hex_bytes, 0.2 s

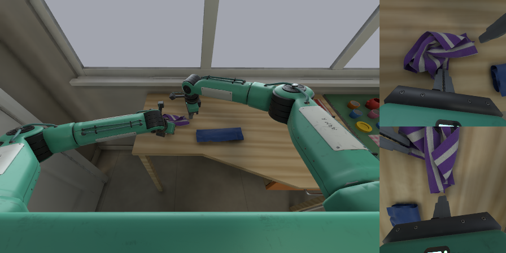R 6 619 548, -3 100 0, -21 -1 98, 0. L -111 630 463, 12 89 45, 97 -1 -25, 3. Base. Head 0 52. Camera 1394, 0 79 61, 100 0 0

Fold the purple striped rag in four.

7E67FD7957FB81280AFFF83E7F878A7D3800838FFF800800800800800
